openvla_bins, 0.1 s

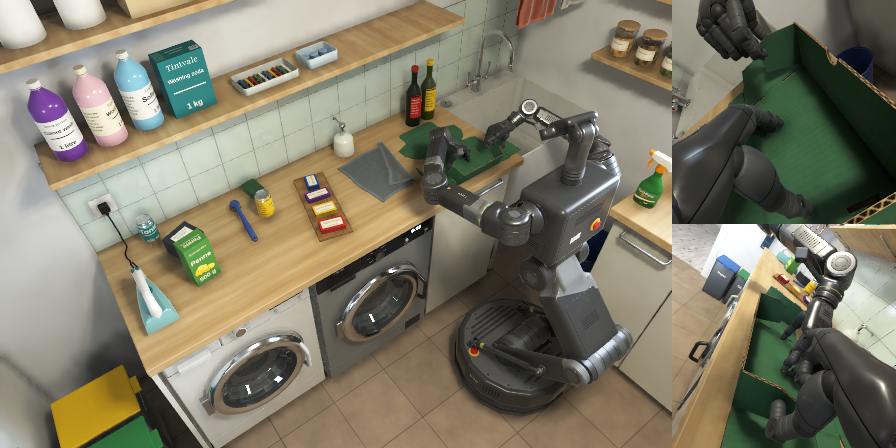R 673 -319 2108, -25 77 59, -88 7 -46, 30, tips 15 16 107, 16 78 108, 6 44 74, -10 40 66, -21 39 59. L 531 -258 2129, 9 68 73, -83 45 -32, 96, tips 16 9 123, 21 -106 124, 4 -107 125, -13 -107 121, -28 -104 102. Base. Camera 1401, -8 -69 -72

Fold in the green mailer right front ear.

120 134 124 127 123 123 80 128 128 128 128 128 128 128 128 128 128 128 128 128 128 128 128 128 128 128 128 128 255 128 128 128 128 128 128 128 128 128 128 128 128 128 128 128 128 128 128
